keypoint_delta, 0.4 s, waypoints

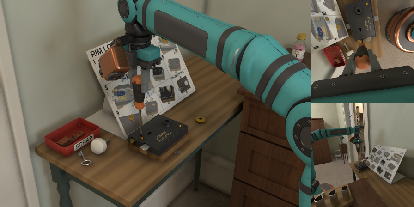R -40 497 960, 0 100 0, 78 0 -62, 31. Base. Camera 725, 0 50 87, 100 -1 0

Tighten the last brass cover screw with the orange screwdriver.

R500507505544501489458500512 B500500500
